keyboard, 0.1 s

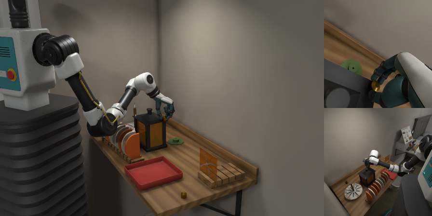R 7 496 1428, 0 100 0, 92 0 38, 17, tips 15 30 125, 24 62 126, 7 62 126, -10 40 66, -21 39 59. Base. Camera 666, 0 30 95, 100 1 0

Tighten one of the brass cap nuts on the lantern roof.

> e3 x17 thumb 1 12 -5 index -1 -6 -2 middle -1 -5 -3 ring 0 0 -2 little 0 0 -2
